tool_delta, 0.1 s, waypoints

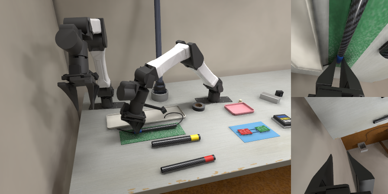R -200 302 524, 6 84 -54, 100 -2 8, 44. L -48 508 665, -35 93 -7, 20 0 -98, 15. Camera 1325, -1 46 89, 100 3 0

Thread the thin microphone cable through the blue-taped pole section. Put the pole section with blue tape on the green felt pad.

R500500500 L500501500500497500491
